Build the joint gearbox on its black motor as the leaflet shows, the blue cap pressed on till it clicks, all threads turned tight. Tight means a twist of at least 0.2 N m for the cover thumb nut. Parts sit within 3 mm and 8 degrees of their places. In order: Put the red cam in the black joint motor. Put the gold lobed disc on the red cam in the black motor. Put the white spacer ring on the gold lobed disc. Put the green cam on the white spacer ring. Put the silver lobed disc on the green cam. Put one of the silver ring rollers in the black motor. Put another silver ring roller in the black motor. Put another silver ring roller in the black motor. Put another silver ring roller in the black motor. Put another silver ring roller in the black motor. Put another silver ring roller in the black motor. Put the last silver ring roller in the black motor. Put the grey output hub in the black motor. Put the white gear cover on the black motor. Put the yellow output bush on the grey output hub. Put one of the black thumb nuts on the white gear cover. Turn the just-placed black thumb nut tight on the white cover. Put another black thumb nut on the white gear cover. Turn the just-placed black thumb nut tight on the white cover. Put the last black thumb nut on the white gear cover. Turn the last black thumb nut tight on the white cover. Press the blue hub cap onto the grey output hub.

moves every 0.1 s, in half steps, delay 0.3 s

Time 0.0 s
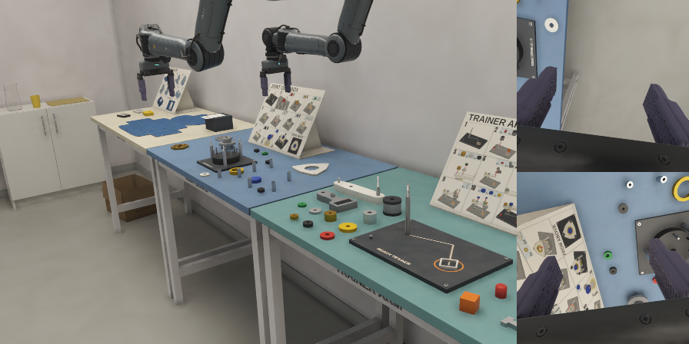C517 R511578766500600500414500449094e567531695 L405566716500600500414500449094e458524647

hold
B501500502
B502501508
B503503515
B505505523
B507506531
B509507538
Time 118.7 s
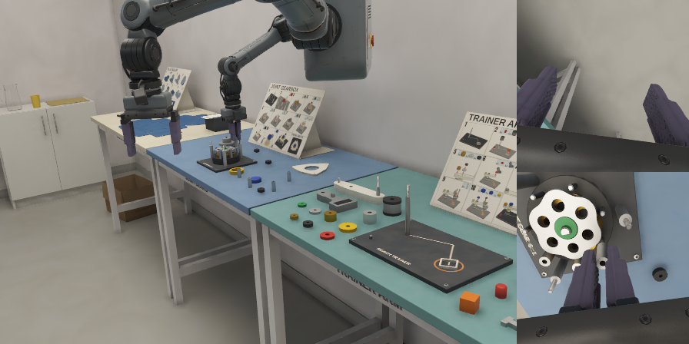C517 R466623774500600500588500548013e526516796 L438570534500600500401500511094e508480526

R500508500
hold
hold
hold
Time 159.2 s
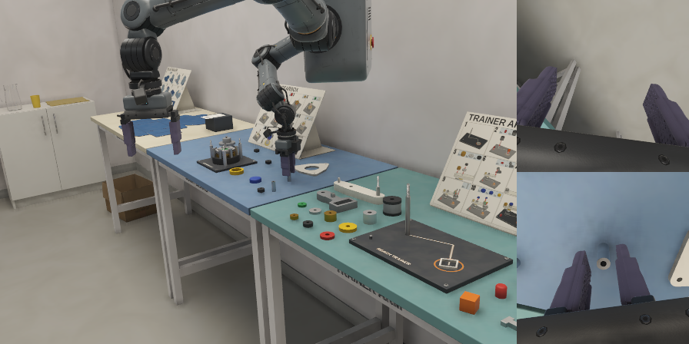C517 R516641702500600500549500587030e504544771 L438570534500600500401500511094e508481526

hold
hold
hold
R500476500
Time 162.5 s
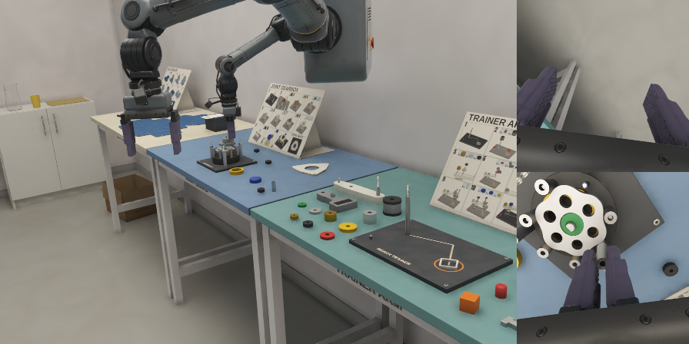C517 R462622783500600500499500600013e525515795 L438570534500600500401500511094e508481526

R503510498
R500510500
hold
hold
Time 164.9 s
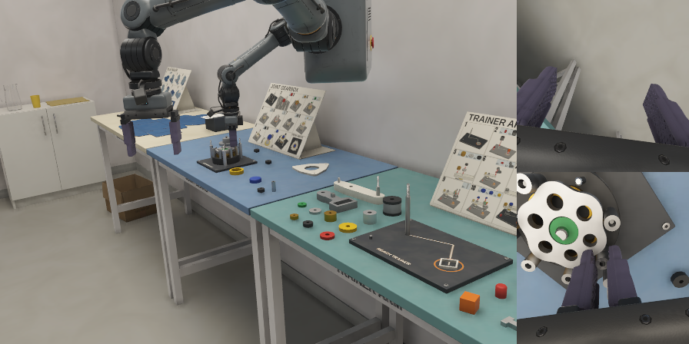C517 R463632783500600500499500600022e523520794 L438570534500600500401500511094e508481526

R500476500
R500454500500500500507
R499440496
R501438484
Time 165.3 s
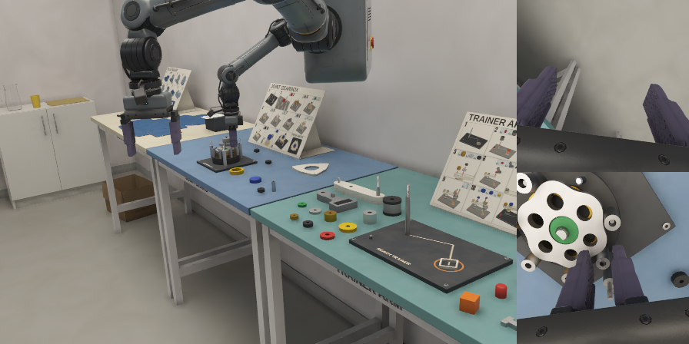C517 R463631783500600500499500600023e523520794 L438570534500600500401500511094e508481526

R504454456499502498500
R506474425499504498500
R510490406502504499500e479492488
R514498400500504500500e473494485
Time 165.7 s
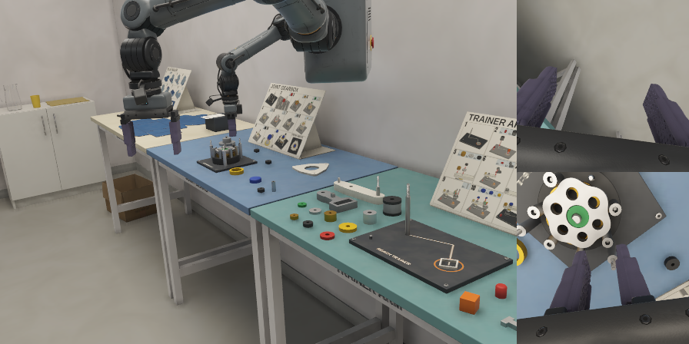C517 R463618780499600500499500600030e526515796 L438570534500600500401500511094e508481526

R518500400500504500500
R521504400500504500500
R525508400499504498500
R529508402499504498500
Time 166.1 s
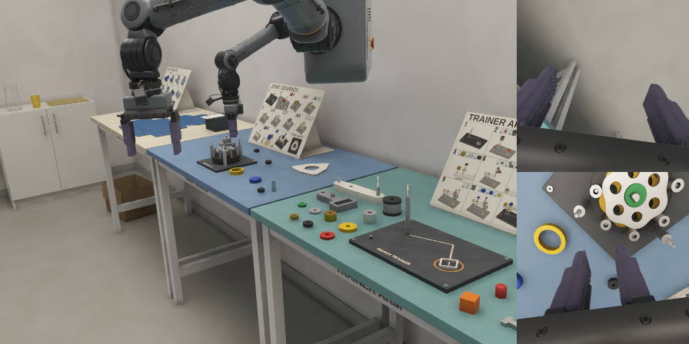C517 R466616760500600500502500600030e522513794 L438570534500600500401500511094e509481526

R532510405
R534512406500502500500
R536512404500504500500
R540514407500504500500e452516455
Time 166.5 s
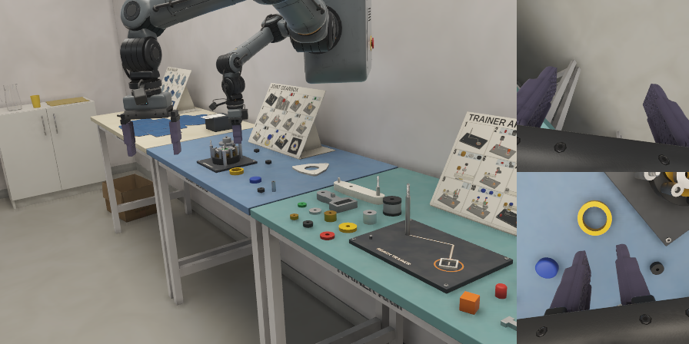C517 R471617740500600500505500600030e514516789 L438570534500600500401500511094e508481526

R541514408500504500500
R542516410
R545518410497502499500
R549518413497504499500e458526432
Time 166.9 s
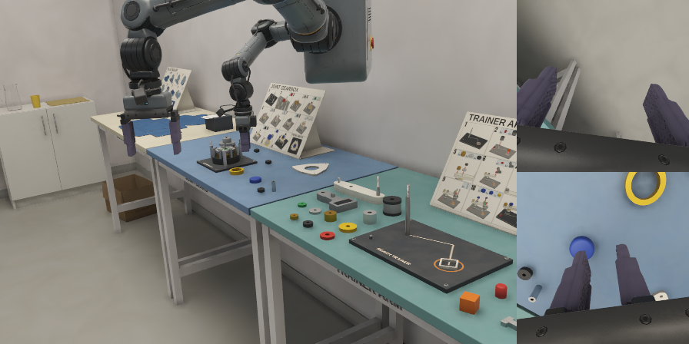C517 R480620717500600501508499600030e504520780 L438570534500600500401500511094e508481526

R550520414500504500500e449510416
R548522415e453512411
R547524424500502500500
R543526436
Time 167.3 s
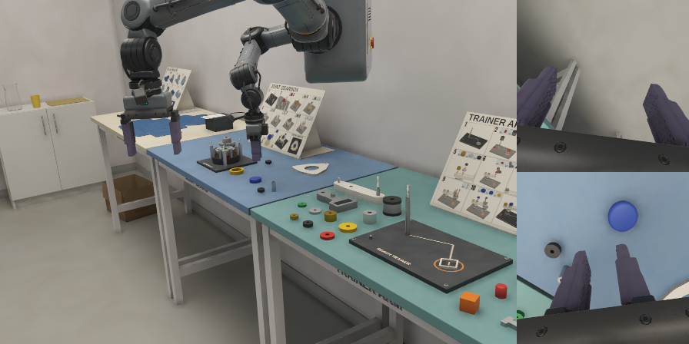C517 R490624697500600500510500599030e494526766 L438570534500600500401500511094e508481526

R532530451500502500500
R520528466
R511516485
hold
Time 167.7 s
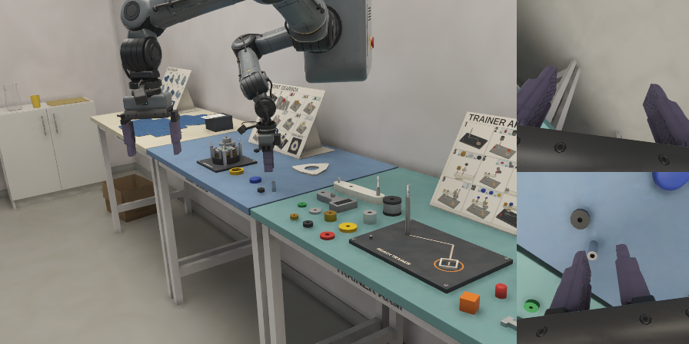C517 R500630681500600500512500599030e486531748 L438570534500600500401500511094e508481526

R500500500
hold
R500502500
R498516501
